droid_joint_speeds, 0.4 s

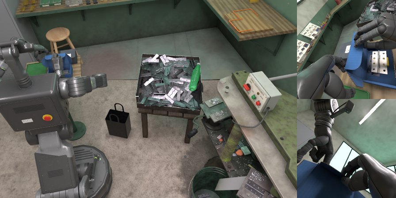R joints 53 22 -87 95 -69 -81 104, 567 -26 982, 99 0 -14, 14 0 99, 0, tips 15 41 124, 24 52 124, 6 52 125, -10 43 55, -22 42 51. L joints 69 22 -48 78 65 -76 -12, 599 78 961, 4 1 -100, -62 79 -2, 52, tips 15 -13 124, 24 -80 125, 7 -80 125, -10 -40 66, -22 -39 59. Torso joints 279. Base. Camera -900 -457 2017, 66 -11 -74, -19 -98 -2

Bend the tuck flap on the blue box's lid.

[-0.01, 0.00, 0.00, 0.00, -0.01, -0.01, 0.01, 0.99, -0.007, -0.033, 0.020, 0.003, 0.014, 0.007, 0.002, 0.017, 0.008, 0.000, 0.000, 0.000, 0.000, 0.000, 0.000, 0.00, 0.00, 0.00, 0.00, 0.00, 0.00, 0.00, 0.46, 0.000, 0.000, 0.000, 0.000, 0.000, 0.000, 0.000, 0.000, 0.000, 0.000, 0.000, 0.000, 0.000, 0.000, 0.000, 0.000, 0.000, 0.000, 0.000]
